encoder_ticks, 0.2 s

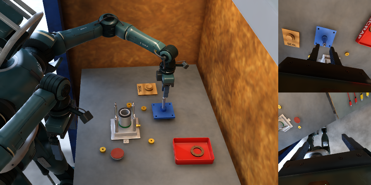R joints 132 53 -95 125 -53 98 -106, 299 -186 366, 0 0 -100, 0 -100 0, 110. L joints 95 48 -104 73 -83 82 -140, 548 345 146, -1 0 -100, 27 -96 -1, 34. Torso joints 448. Base. Camera 610 -768 1105, -12 74 -66, 98 17 2
3553,2652,962,3472,1448,3168,838,110,3131,2595,862,2878,1098,2978,450,34,448,0,0,2048

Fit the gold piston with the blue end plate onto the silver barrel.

3553,2652,962,3472,1448,3168,838,110,3106,2591,859,2873,1090,2952,450,34,448,0,0,2048
